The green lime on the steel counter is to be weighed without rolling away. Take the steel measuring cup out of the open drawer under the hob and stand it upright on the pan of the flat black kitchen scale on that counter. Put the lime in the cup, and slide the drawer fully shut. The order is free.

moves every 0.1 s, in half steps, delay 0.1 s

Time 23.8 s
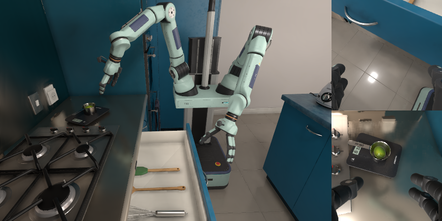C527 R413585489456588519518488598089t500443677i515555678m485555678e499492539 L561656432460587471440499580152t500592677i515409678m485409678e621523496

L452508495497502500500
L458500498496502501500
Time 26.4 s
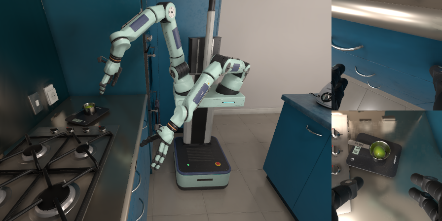C527 R414585489456588519518488598089t500443677i515555678m485555678e499492538 L475658428434568468456499590152t500593676i515409678m485409678e575559498

L550484501t500499501
R501498499 L572476501t500501500
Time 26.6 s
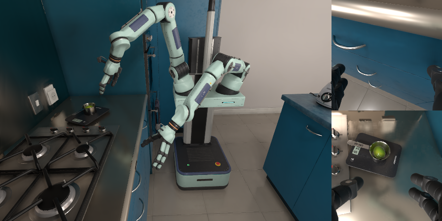C527 R413585490456588519519488598089t500443677i515555678m485555678e499492538 L478656428435568467455500589152t500590677i515409678m485409678e578557497

L585472502t500502499
L586472504
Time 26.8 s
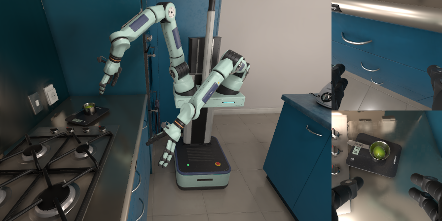C527 R413585489456588519519488598089t500443677i515555678m485555678e499492538 L487654428435568466454500589152t500591677i515409678m485409678e587553492

L576476505
L558482504
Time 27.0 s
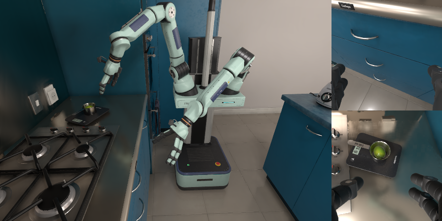C527 R414585489456588519519488598089t500443677i515555678m485555678e499492538 L496651428435568466454500589152t500592677i515409678m485409678e599550487

L537490503
hold
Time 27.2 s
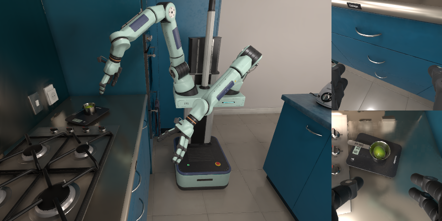C527 R414585489456588519519488598089t500443677i515555678m485555678e499492538 L501649428435568466454500589152t500592676i515409678m485409678e607547486

L504500501
hold
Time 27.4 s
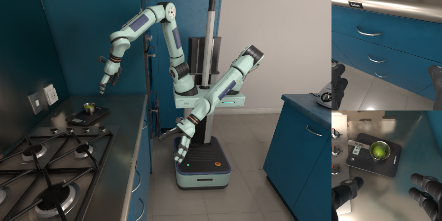C527 R413585489456588519519488598089t500443677i515555678m485555678e499492538 L502649429435568467454500589152t500592676i515409678m485409678e609547485

hold
hold
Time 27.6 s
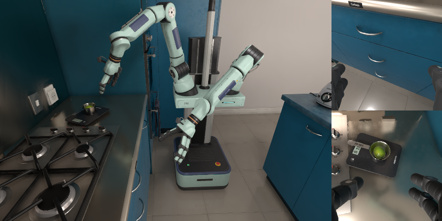C527 R413585489456588519519488598089t500443677i515555678m485555678e499492538 L502649429435568467454500589152t500592676i515409678m485409678e609547485

hold
hold
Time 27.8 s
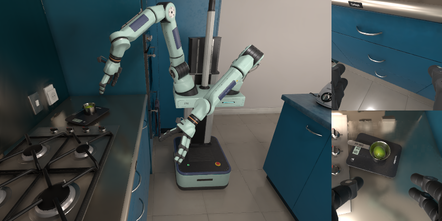C527 R413585489456588519519488598089t500443677i515555678m485555678e499492538 L502649429435568467454500589152t500592676i515409678m485409678e609547485

hold
hold
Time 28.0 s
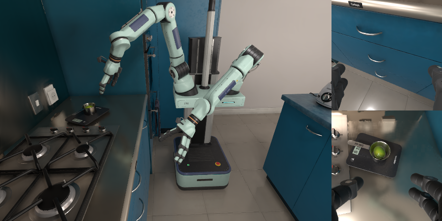C527 R413585489456588519519488598089t500443677i515555678m485555678e499492538 L502649429435568467454500589152t500592676i515409678m485409678e609547485

done
